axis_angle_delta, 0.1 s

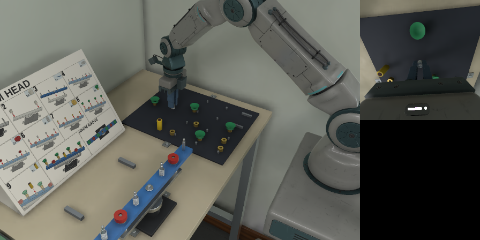R 631 -114 37, 0 0 -100, 0 -100 0, 12. Base. Camera 97 761 738, 40 -69 -60, -86 -51 2

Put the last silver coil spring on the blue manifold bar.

position: -3.2 4.2 2.6; rotation: -0.04 1.00 0.05 0.2; gripper: 0.0
base: 0.0 0.0 0.0
